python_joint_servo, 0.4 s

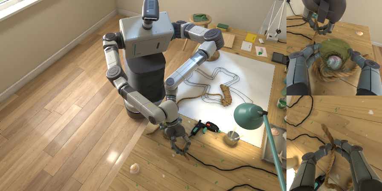R joints 113 8 -73 35 -112 59 -42, 958 -46 59, 60 18 -78, -23 -89 -38, 6, tips 0 -15 147, 12 7 148, -12 9 148. L joints 135 15 -116 92 -152 44 8, 819 -63 59, 87 -35 -34, -37 -93 0, 65, tips 0 43 145, 12 -39 146, -12 -40 147. Torso joints 54. Camera 1262 -301 945, -62 14 -77, 26 96 -4
right.servo_j([1.969, 0.141, -1.273, 0.603, -1.950, 1.029, -0.736])
right.gripper.move(0.006)
right.move_thumb(0.000, -0.015, 0.147)
right.move_index(0.012, 0.007, 0.148)
right.move_middle(-0.012, 0.009, 0.148)
left.servo_j([2.358, 0.270, -2.019, 1.603, -2.650, 0.764, 0.143])
left.gripper.move(0.065)
left.move_thumb(0.000, 0.043, 0.145)
left.move_index(0.012, -0.039, 0.146)
left.move_middle(-0.012, -0.040, 0.147)
torso.move(0.054)

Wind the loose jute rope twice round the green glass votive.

right.servo_j([1.973, 0.208, -1.293, 0.636, -1.976, 1.089, -0.485])
right.gripper.move(0.000)
right.move_thumb(0.000, -0.007, 0.144)
right.move_index(0.012, 0.001, 0.145)
right.move_middle(-0.012, 0.003, 0.146)
left.servo_j([2.358, 0.270, -2.019, 1.603, -2.649, 0.764, 0.143])
left.gripper.move(0.051)
left.move_thumb(0.000, 0.026, 0.143)
left.move_index(0.012, -0.026, 0.145)
left.move_middle(-0.012, -0.027, 0.145)
